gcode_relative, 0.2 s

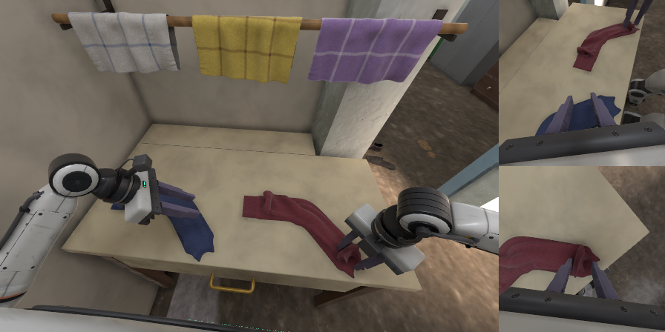R 324 -245 808, 3 3 -100, -79 -61 -4, 47. L 389 192 878, 28 -50 -82, -87 -49 0, 44. Base. Head 6 49. Camera 148 8 1337, 66 7 -75, 10 -100 0

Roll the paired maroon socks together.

T1 G91 G1 X0.2 Y0.0 Z-2.8
